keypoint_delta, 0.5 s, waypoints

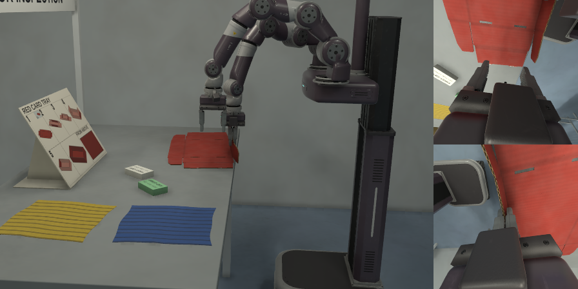R 70 534 2019, 0 100 1, -100 0 -3, 7. L -10 441 1871, 0 100 0, 100 0 -6, 70. Base. Camera 580, 0 26 97, 100 -1 0

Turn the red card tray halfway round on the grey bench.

R493498496495501495504501504 L500500500500500500500500500 B500500500
